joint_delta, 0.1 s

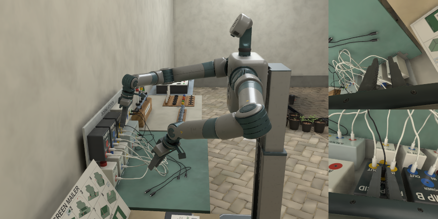R joints 80 6 -78 74 65 -92 65, 720 39 258, 23 -1 -97, 1 100 -1, 11. L joints 33 89 -56 126 71 -37 7, 493 403 196, 47 -34 -81, 58 82 0, 25. Torso joints 826. Base. Camera 287 1672 887, 11 -94 -31, -99 -11 -3

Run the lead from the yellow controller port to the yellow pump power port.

R501493497468487522480489 L502493501492506494493500 B500500500
